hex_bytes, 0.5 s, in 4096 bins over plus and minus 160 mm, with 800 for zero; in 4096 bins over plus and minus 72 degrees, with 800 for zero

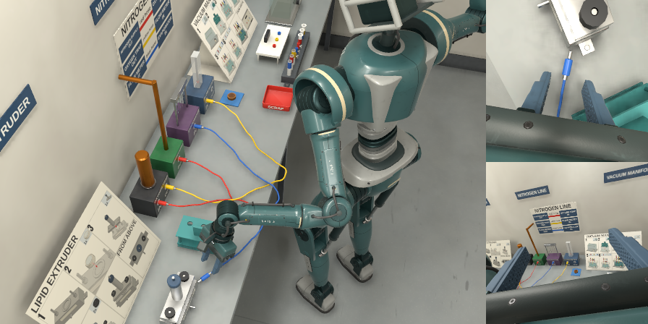R 507 839 1598, -100 7 4, 4 -3 100, 110. L -114 1433 798, -28 94 -22, -62 0 78, 44. Base. Camera 1497, -1 77 64, 100 1 0

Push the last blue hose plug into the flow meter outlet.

8008008008008008000007E17F2A14800800800C8A800800800
